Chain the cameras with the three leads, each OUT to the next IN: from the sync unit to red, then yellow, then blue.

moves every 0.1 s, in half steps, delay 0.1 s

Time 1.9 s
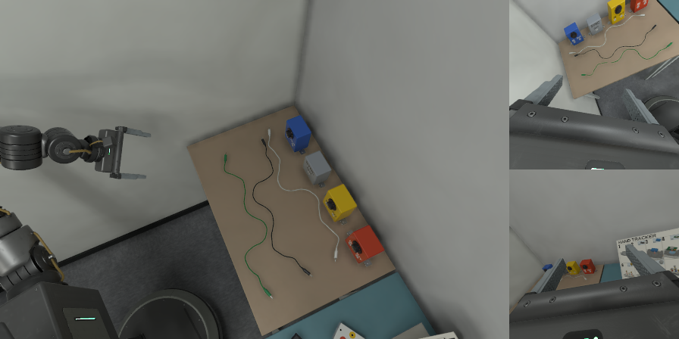C564 R531689193574507567566513426110e477723100 L413695357564573524488540409110e306647345

hold
R500494500 L500494500
R500480500e500480500 L500480500e500482500
R500462500e500462500 L500462500e500464500
R500448500e500448500 L500448500e500450498
R498446500e500444498 L498446500e499450496
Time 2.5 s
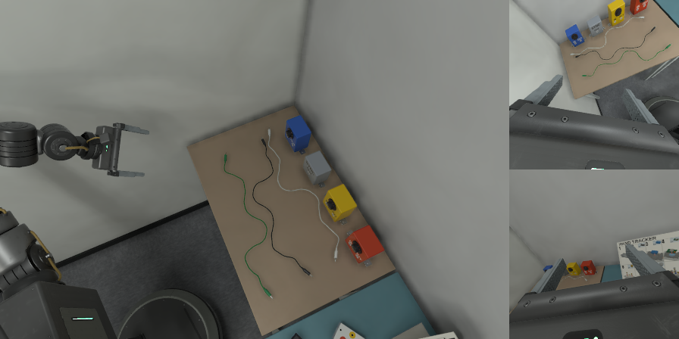C564 R531684193574507567566513426110e478719099 L413689357564573524488540409110e306644345

R500450500e500448498 L500450500e499452498
R500458500e500460500 L500460500e500458502
R500472500e499478504 L500474500e501464506
Re499492504
hold
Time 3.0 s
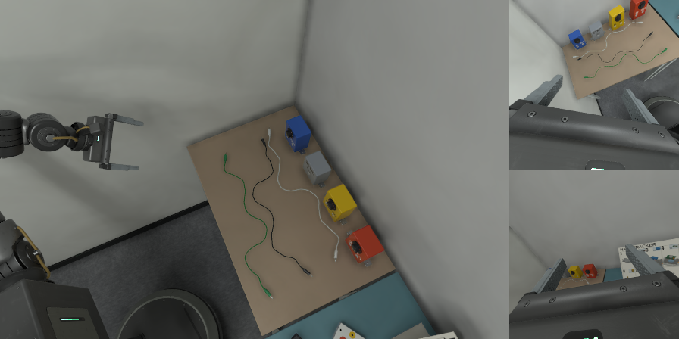C564 R531673193574507567566513426110e478708099 L413679357564573524488540409110e306633345

L500500500
hold
hold
hold
B503500493
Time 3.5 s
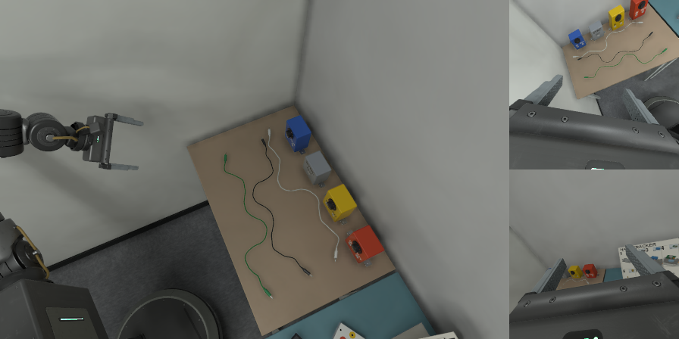C564 R531674193574507567566513426110e478708100 L413680357564573524488540409110e306632345

B509500481
B516500465
R506504499 L510502502 B522499451
L510502500 B527498439
R505504497 B530498432
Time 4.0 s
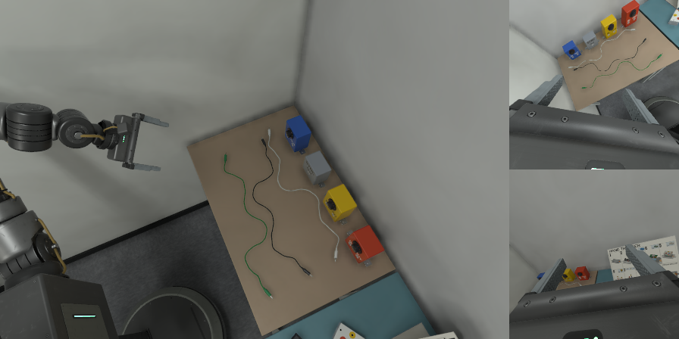C564 R533673178581507558557513419110e472708093 L434680355566573517478540411110e323632353

R501500496 B533498428
L499498498 B535498424
B534498424
B532498428
B528498437
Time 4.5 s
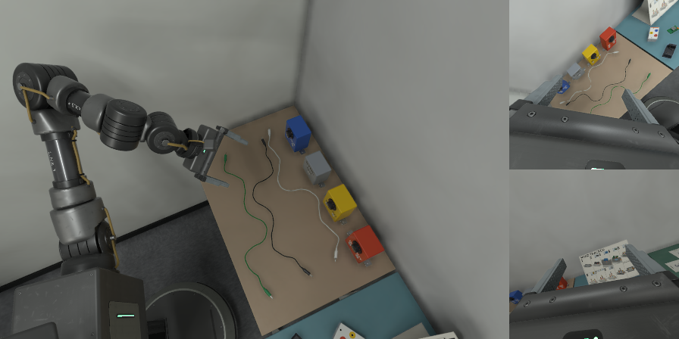C564 R533674144593507535534513407110e451709078 L485680340568573499456540420110e376632368

B524498447
B518499460
R496498501 B512499476
R497498503 B506500489
R499498506 L495500505
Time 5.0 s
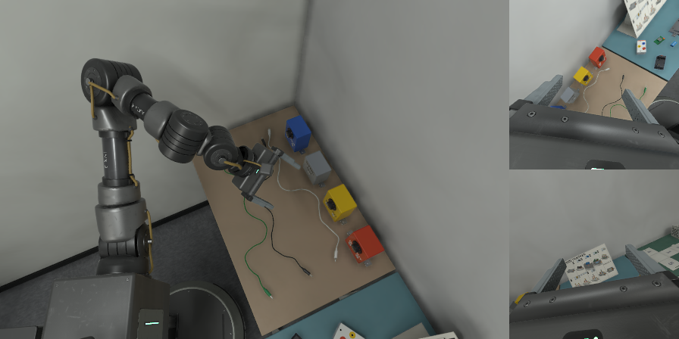C564 R529674124598507520519513403110e436709072 L511680325567573489444540428110e413632370

hold
R498498501
hold
hold
hold
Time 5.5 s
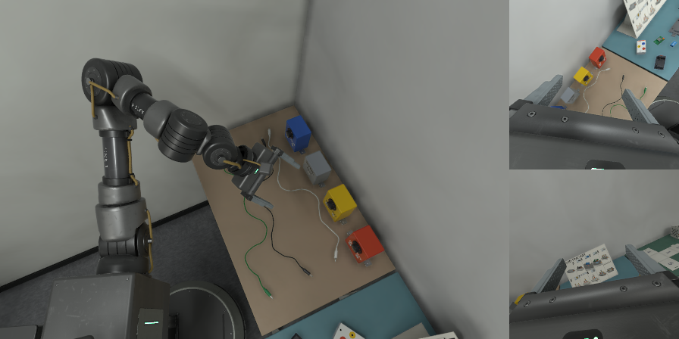C564 R529674124598507520519513403110e436708071 L511680326567573489444540428110e414632370

hold
hold
L494518517499490498460
L489538536496480493460
L484556556494470490460
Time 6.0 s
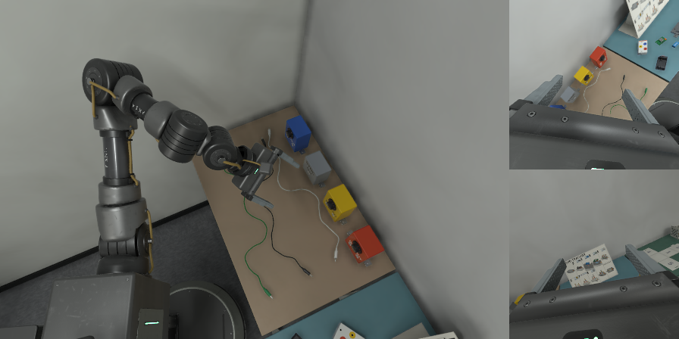C564 R529674124598507520519513403110e436708071 L510682328568572491447540425110e413633370

L479566567493464488460
L478572573493460488460
L479570569493460488460
L483556553496468493473
L489542536497478495500e485490494
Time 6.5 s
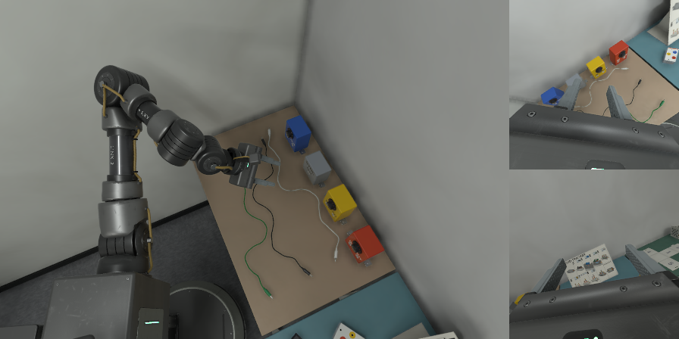C564 R529674125598507520519513403110e436708071 L506697343575565508476539411041e410648379

L491532527499484496500e469418457
L491528529497482495500e467366424
L487528530497482495500e489350401
L488528530497482495500e524352384
L490528531497484495500e570364373
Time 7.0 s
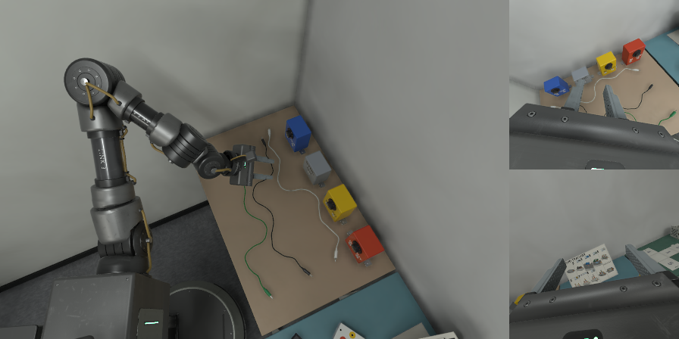C564 R529674124598507520519513403110e436708071 L503706351576563519492538408036e406630368

L494526533497484495500e580410402
L496524534497484495500e557468461
L493532535495484495500e530514513
L486548548494476492500e523540547
L476564562495466488500e520566571
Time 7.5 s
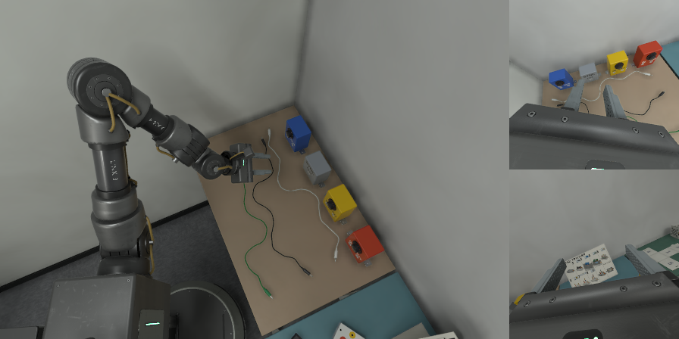C564 R529674124598507520519513403110e436708071 L502713359575560528506535407036e419613352

L475572568495460488500e512588585
L479574569493460488500e514588578
L481572569493460488500e526578560
L476574572493458488500e539570543
L476572572495458488500e548564532
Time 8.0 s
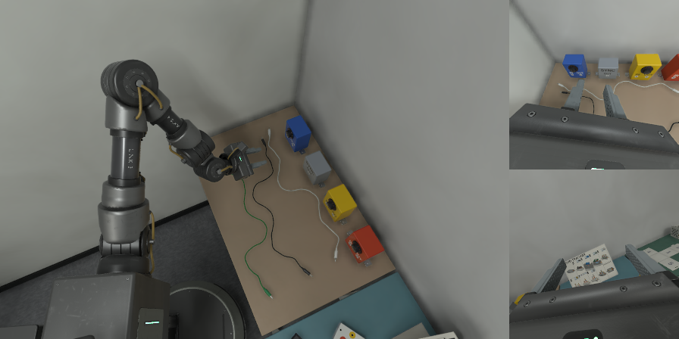C564 R529674125598507520519513403110e436709071 L496730375568555548540527412036e423632369

L478570571493460488500e559552519
L478572571493460488500e583542504
L478572571493460488500e608536487
L478572571495460488500e626540475
L479570569493460488500
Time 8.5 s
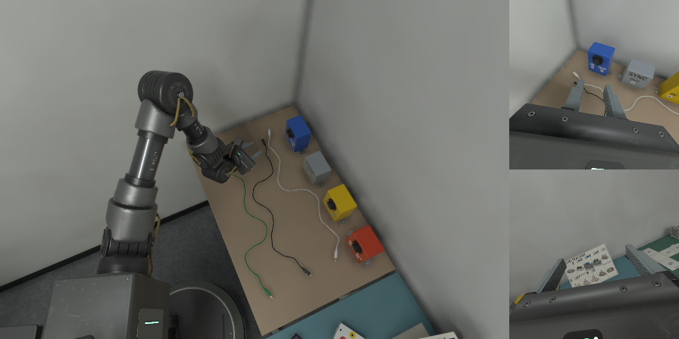C564 R529674125598507520519513403110e436708071 L491748393554552566569517430036e439644373

L478572571493460488500
L476572572493458488500e545582511
L476572574493458488500e522586520
L476570570493460488500e507582522
L481558559494466490500e500566518
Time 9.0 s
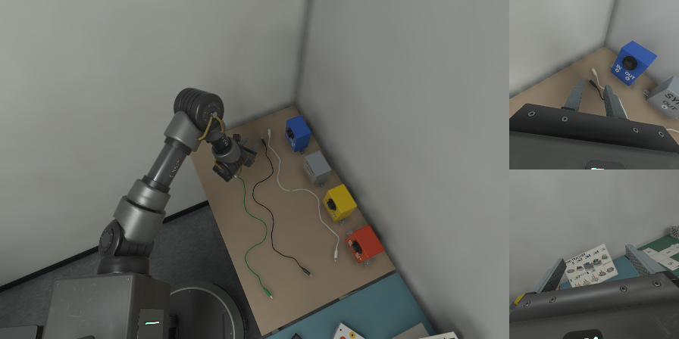C564 R529674125598507520519513403110e436708071 L486765410535552578590505456036e456661373

L485544544496474493500
L492522523497486497500
hold
hold
hold
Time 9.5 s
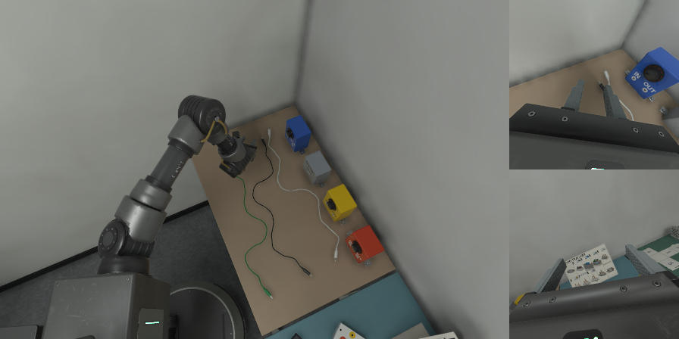C564 R529674124598507520519513403110e436708071 L483773418525553581595500470036e456671376

hold
L500500502
L499496506500500498500
L498488516503498497500e479496509
L497480528505498497500e463498518
L494474540505496497500e447498524
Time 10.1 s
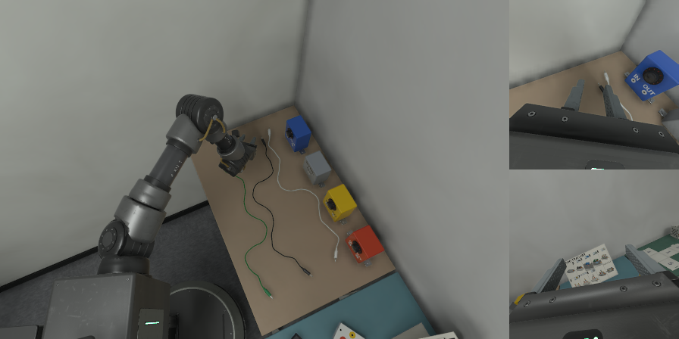C564 R529674124598507520519513403110e436708071 L483772420525552582596499471036e454671376

L490472547507496496500e434494525
L487470552508496494500e423502528
L484474556508496494500e412512530
L482478555508494494500e402526529
L479488552507492496500e401544527
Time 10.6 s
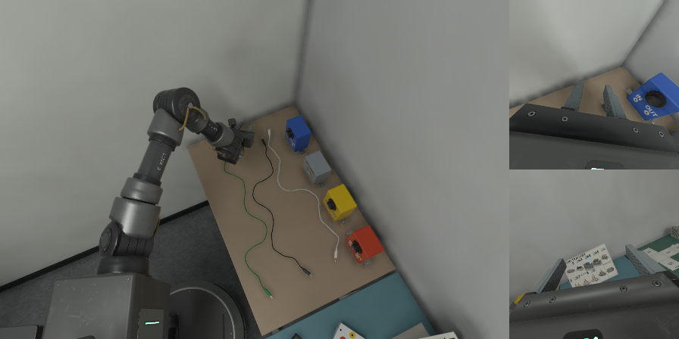C564 R529674124598507520519513403110e436709071 L481765432524546585597497474036e438671383

L480500547505492497500e404558522
L484512539504494499500e408572514
L491526527502494500500e423586512
L503538513500496500500e436598501
L514548501498496501500e458602494
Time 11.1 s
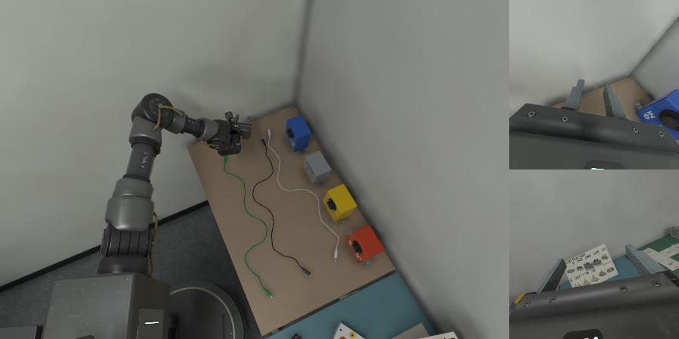C564 R529674125598507520519513403110e436708071 L477767441519543588598497480036e415686387

L529552491495500503500e474604487
L546554478493502502500
L553552470493504504500
L561546463493506504500e518590476
L563538460495506505500e525578475
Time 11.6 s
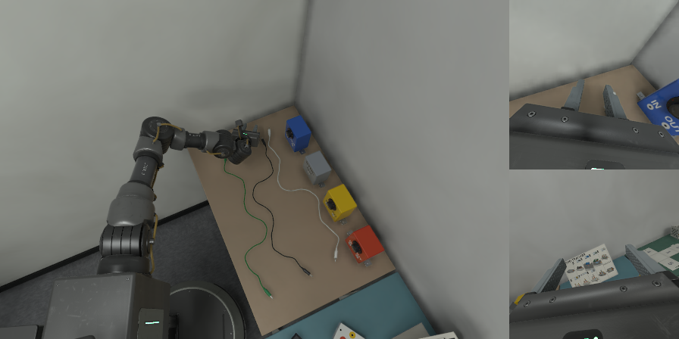C564 R529674125598507520519513403110e436708071 L486780437518548586598498480036e410711384

L561532460495506503500e527568474
L556522464495506503500e528552478
L546518470496506501500e525536483
L534510480498506501500e517524488
L517506488e508512494
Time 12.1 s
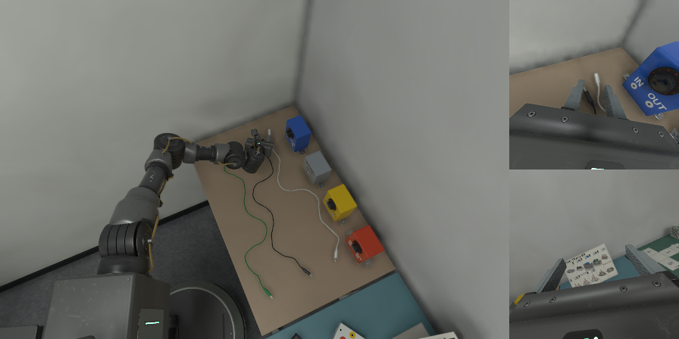C564 R529674124598507520519513403110e436708071 L499787429521553583597500476036e416727379

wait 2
L500498500
hold
L502500500
L504508516
L509518537
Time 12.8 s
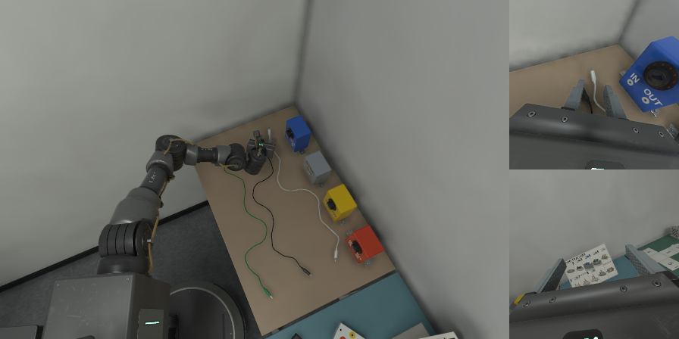C564 R529674124598507520519513403110e436708071 L501787428522553582597500474036e417728378

L514532559500502500500
L520542569
L516542560
L511536540
L503528519
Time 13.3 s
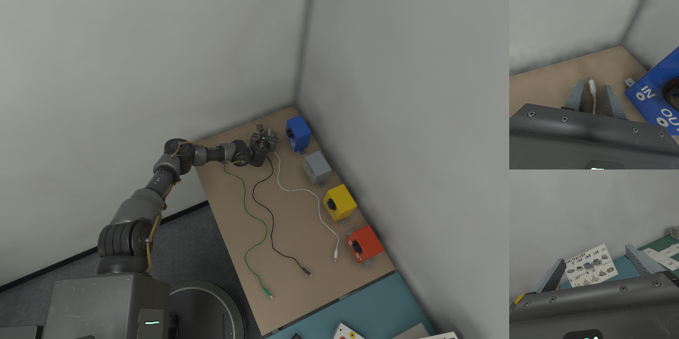C564 R529674125598507520519513403110e436708071 L504795441522553582596500474036e425732375

L501522506
L500514502
hold
L500506498498502500464
hold
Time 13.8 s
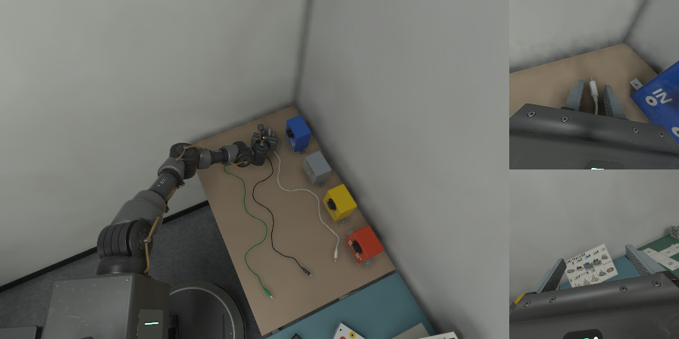C564 R529674124598507520519513403110e436708071 L505799443523552582596500474036e428734373

hold
hold
hold
hold
hold
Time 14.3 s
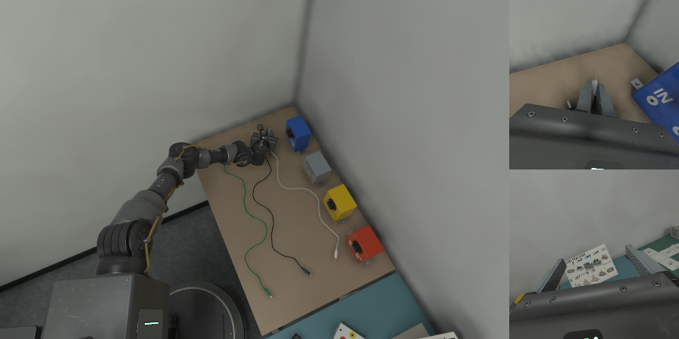C564 R529674124598507520519513403110e436708071 L504799443523553582596500473011e427734374

hold
L498488491500502500500
L495466478500508500500
L494440459500520500500
L499430436500532500500
L513440413500538500500
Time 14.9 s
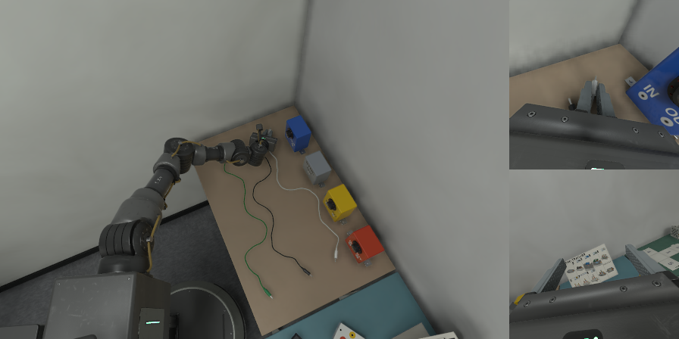C564 R529674125598507520519513403110e436708071 L504793439528553580595500468011e422729377

L529462400498540500500
L540484395498542501500
L546494396500542502500
L548498397500542500500
L549500395500542498500
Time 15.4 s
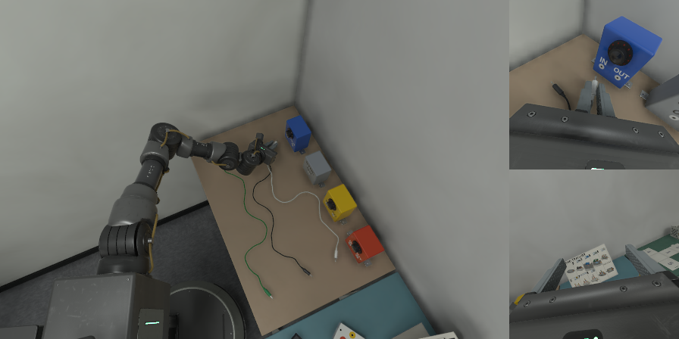C564 R529674124598507520519513403110e436708071 L511785416552553567579500439011e414717382

L550502397499542498500
L552508397500542500500
L555514400500542500500
L554520406500538500500
L549528428498528500500
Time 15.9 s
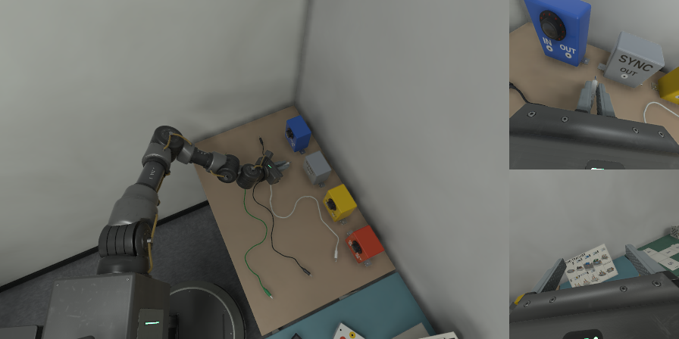C564 R529674124598507520519513403110e436708071 L523786392571553546554500416011e416721381

L541532450500518500500
L525524475
hold
hold
hold
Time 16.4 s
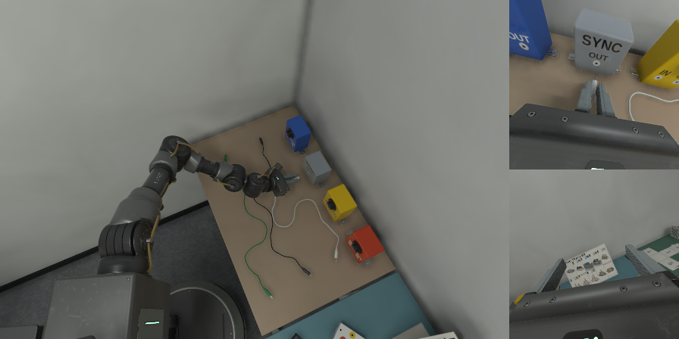C564 R529674124598507520519513403110e436708071 L531791381577553535541501409011e420729377

hold
hold
L500500502
hold
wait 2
L522500512
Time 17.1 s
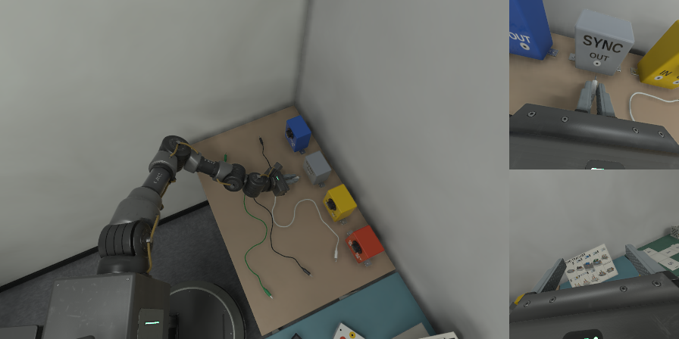C564 R529674124598507520519513403110e436708071 L531791381577553535541500409011e420729377

L542500521
L544500521
L530500513
L520500509
L518498509
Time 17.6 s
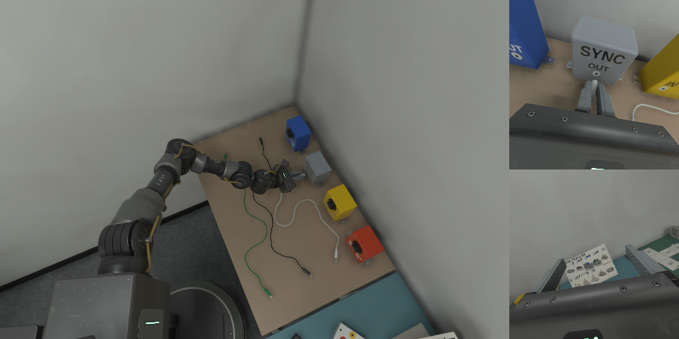C564 R529674124598507520519513403110e436708071 L538792384577553535541500409011e425732375

L513500505
hold
hold
hold
L503500503
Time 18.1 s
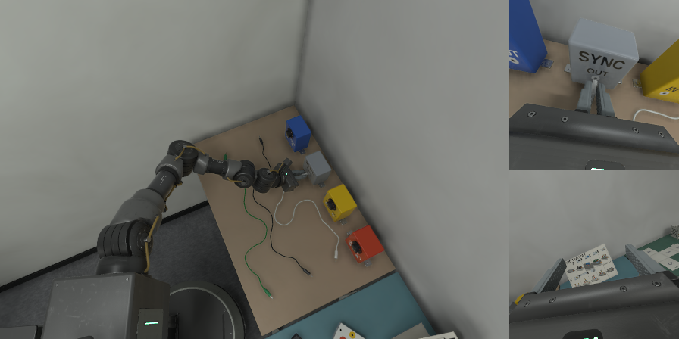C564 R529674124598507520519513403110e436708071 L540791385577553535541500409011e426733375

L511500507
L524500512
L530500513
L526500513
L522500512
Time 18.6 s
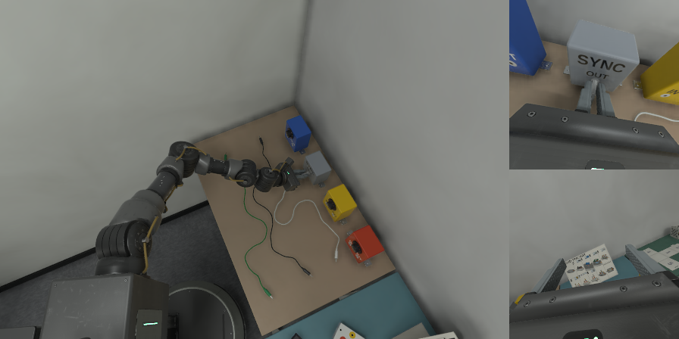C564 R528674124598507520519513403110e436708071 L542791386577554535541501409011e428733374

hold
hold
L507500506
L498500501
L496500499
hold
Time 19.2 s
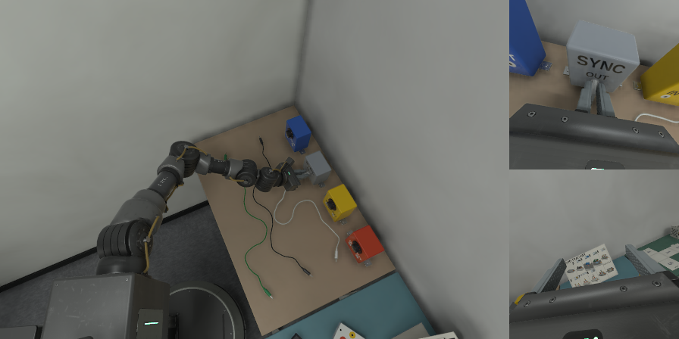C564 R529674124598507520519513403110e436708071 L542791386577554535541501409011e428733374

hold
R500500500 L496500499
hold
hold
L496500499500500500517
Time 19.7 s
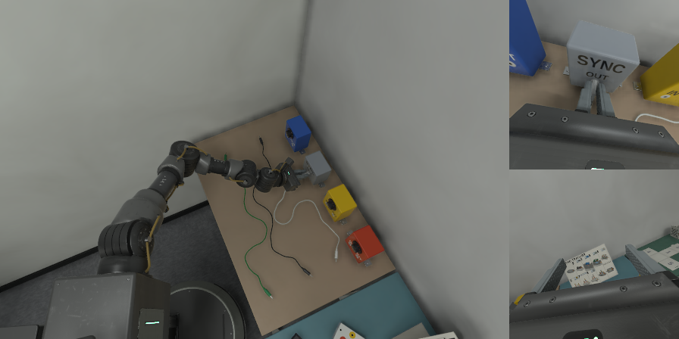C564 R529674125598507520519513403110e436708071 L542791386577553535541500409011e428733374

hold
hold
R498500500 L496498499
L500498498
hold
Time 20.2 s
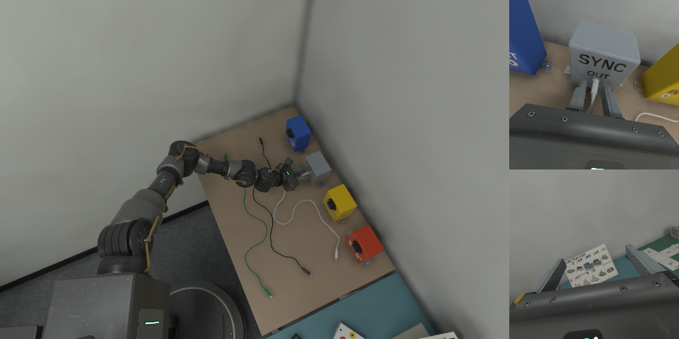C564 R529674125598507520519513403110e436708071 L541791386577553535541500409028e427733374

hold
hold
hold
L482478491500500500517
L465456481500502500500
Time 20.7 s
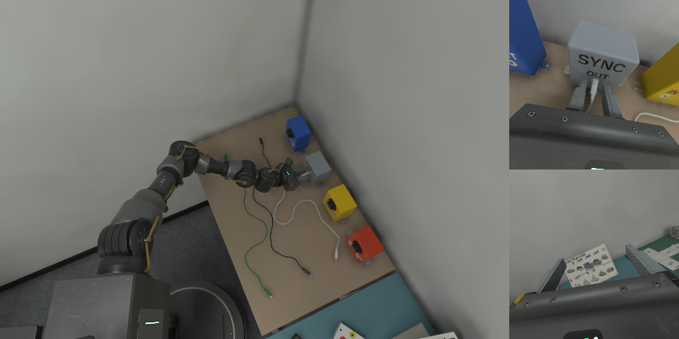C564 R529674125598507520519513403110e436709071 L541791386577553535541500409028e427733374

L462442464500506502500
L474446446501514502500
L493458435501524504500
L510474433502534507500
L523484433502540509500
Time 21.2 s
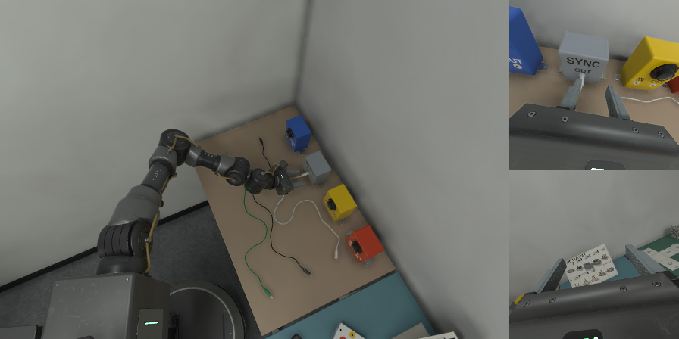C564 R529674124598507520519513403110e436709071 L535780374580554527531502405045e422723380

L522488435502542509500
L522486435502542509500
L522486435502542509500
L524488434502540509500
L524492436502540509500
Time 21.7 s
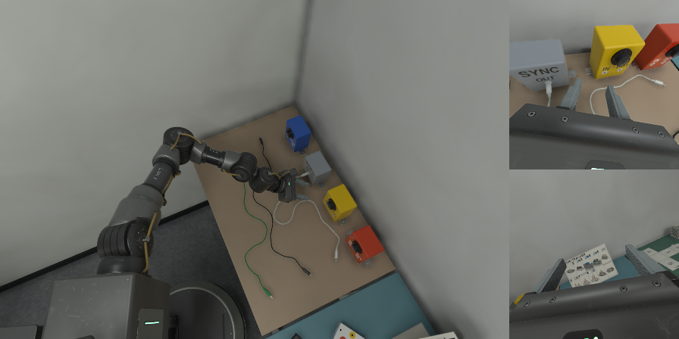C564 R529674124598507520519513403110e436708071 L541776358580560500496505400045e426721380

L524494434502540509500
L524494434502540509500
L524496434502540509500
L524498436504540509500
L524502434504542509500
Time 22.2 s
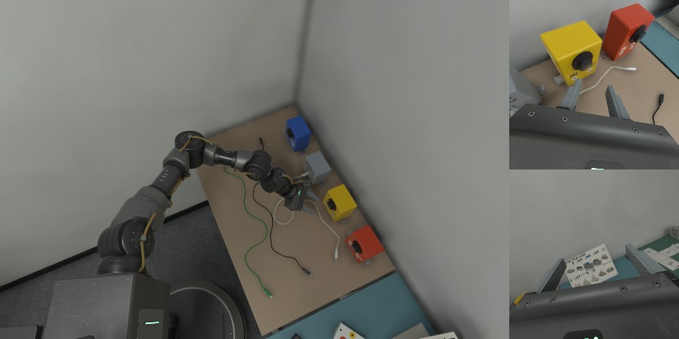C564 R529674125598507520519513403110e436708071 L547775342572566476463506407045e436722377

L526504434502542509500
L524510434502540509500
L524514436502540509500
L524520438504540509500
L523522440502540509500
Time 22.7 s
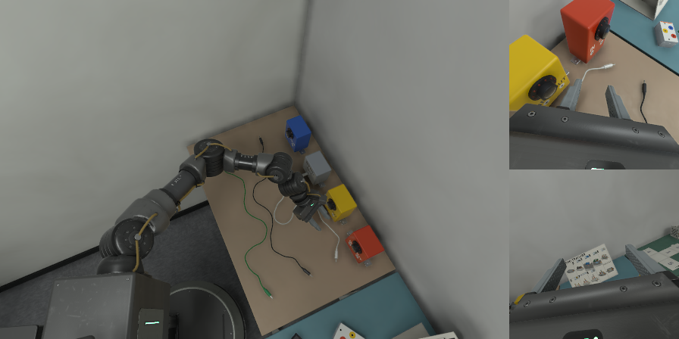C564 R529674125598507520519513403110e436708071 L553777327555571455434504425045e453724370

L524526438502540509500
L523526442502538507500
L519522449504534507500
L513516462503526505500
R498498500 L507508479501514502500
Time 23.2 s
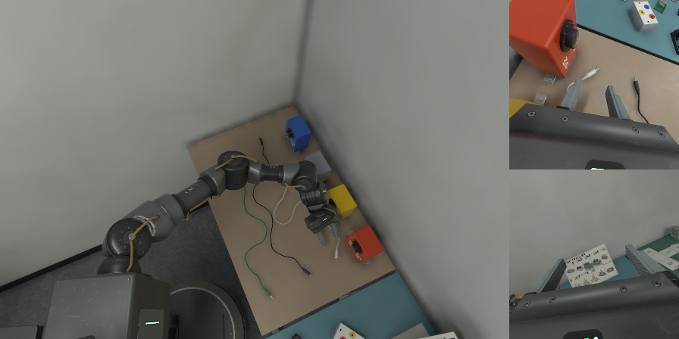C564 R529674124598507520519513403110e436708071 L558783313534575443414501450045e473722357

hold
L500500500
hold
hold
hold
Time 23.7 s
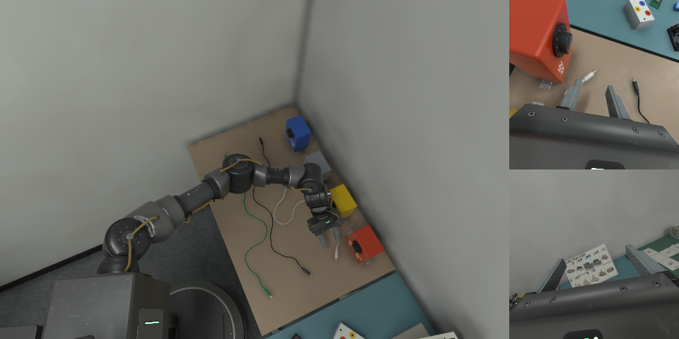C564 R529674125598507520519513403110e436708071 L559784311531575442412500453045e477720354

hold
L500500500
hold
hold
hold
L511516490502498500503
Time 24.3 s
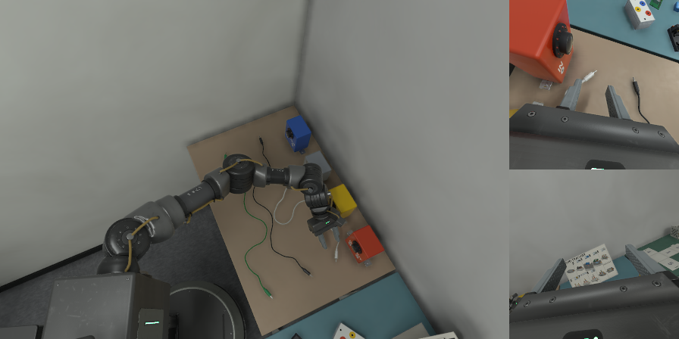C564 R529674124598507520519513403110e436708071 L559784311531575442412500453045e477720354

L523534481503494503500
L534554469503492503500
L539560466505490503500
L528554470504492501500
L517540480
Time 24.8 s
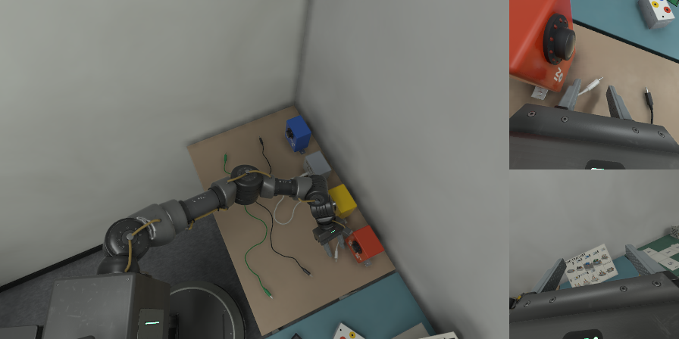C564 R529674124598507520519513403110e436708071 L565794305532577446414499448048e483723345

L506526491
L502516499
hold
L500504500
L500500498500500500460
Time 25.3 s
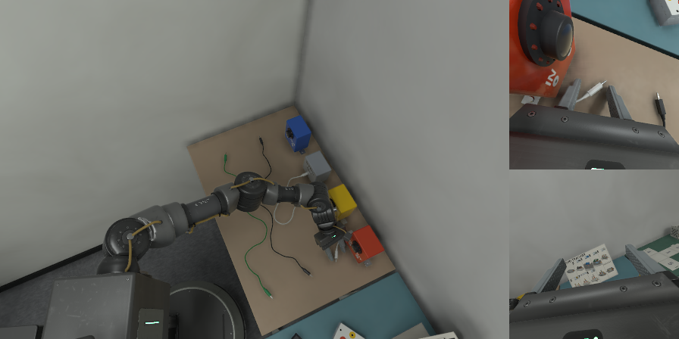C564 R529674124598507520519513403110e436708071 L567799304533577446415500447048e485725340

L500500498500500500460
L500500498500500500460
hold
L500500500500500500466
hold
hold
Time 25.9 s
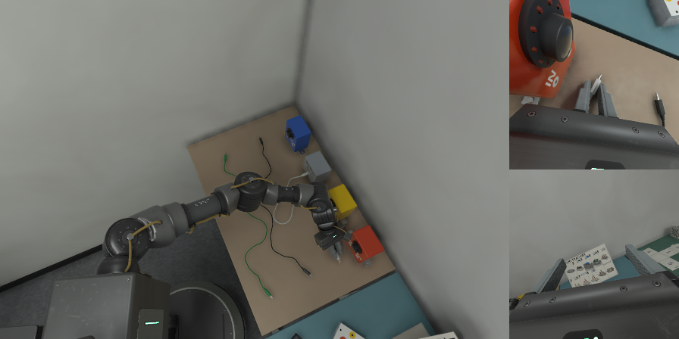C564 R529674124598507520519513403110e436708071 L567799303533577446415500447011e485725340

L500502500
hold
hold
L493490496500496500500
L485480494502492500500
L484478496500480500500
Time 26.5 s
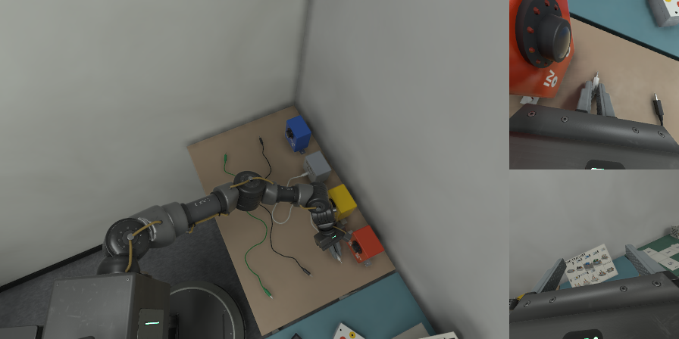C564 R529674124598507520519513403110e436708071 L566798303534578447416500446011e484726341

L488486497500470500500
L494492499498462500500e454538526
L499494498500460500500
L498494500500458500500
L496494499500458500500
